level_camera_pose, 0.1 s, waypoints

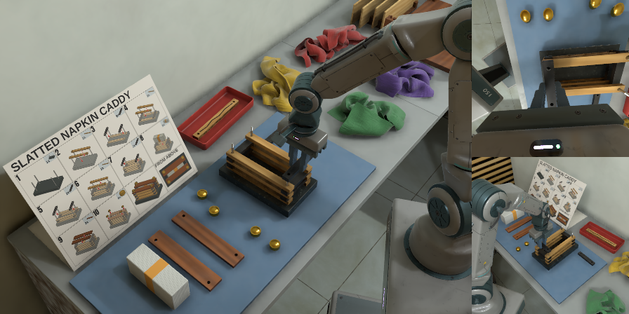R 149 945 861, -1 100 0, -78 0 63, 19. Base. Camera 1091, 0 73 68, 100 0 0
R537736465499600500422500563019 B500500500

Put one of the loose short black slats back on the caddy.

R537744465499600500423500564000
